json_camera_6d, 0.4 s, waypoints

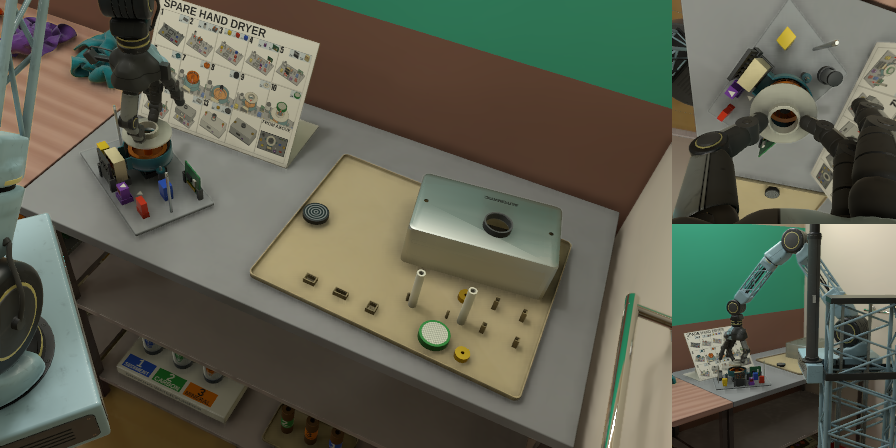R -387 -206 1319, -9 70 71, 23 -68 69, 42, tips 0 -34 176, 30 97 176, 0 31 178, -30 101 174. Base. Camera 1823, 9 -69 -72
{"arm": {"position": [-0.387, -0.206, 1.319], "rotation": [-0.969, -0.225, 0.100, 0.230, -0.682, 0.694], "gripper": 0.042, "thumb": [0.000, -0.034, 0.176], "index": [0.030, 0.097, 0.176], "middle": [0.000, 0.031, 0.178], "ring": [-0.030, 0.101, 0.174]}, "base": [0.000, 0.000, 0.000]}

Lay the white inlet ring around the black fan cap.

{"arm": {"position": [-0.391, -0.204, 1.324], "rotation": [-0.969, -0.228, 0.096, 0.230, -0.685, 0.692], "gripper": 0.027, "thumb": [0.000, -0.027, 0.174], "index": [0.030, 0.096, 0.176], "middle": [0.000, 0.022, 0.176], "ring": [-0.030, 0.100, 0.174]}, "base": [0.000, 0.000, 0.000]}
